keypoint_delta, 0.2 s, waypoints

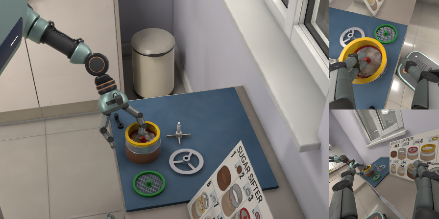R -67 1021 690, 51 7 85, 79 34 -51, 126, tips 0 -75 146, 12 74 147, -12 74 147. L -117 1175 1163, 37 75 -55, -87 7 -48, 78, tips 0 48 146, 12 -47 147, -12 -47 147. Camera 1266, 0 67 74, 100 0 0

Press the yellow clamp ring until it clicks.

R500500500 L500498500496501498504500503t500500500i500499500m500499500
